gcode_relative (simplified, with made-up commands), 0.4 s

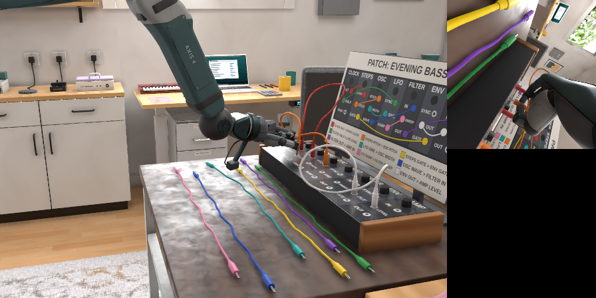R 790 -136 898, 66 -69 -29, 73 69 0, 0, tips 17 37 106, 19 56 108, 6 45 63. Camera -10 -821 1188, 61 75 -28, 78 -63 -1

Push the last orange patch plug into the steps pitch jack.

G91 G1 X0.0 Y0.1 Z0.0 A0.0 B-0.1 C-0.2 S0.4
M100 (thumb) 1.5 7.4 -5.5
M100 (index) 2.2 -7.2 -6.2
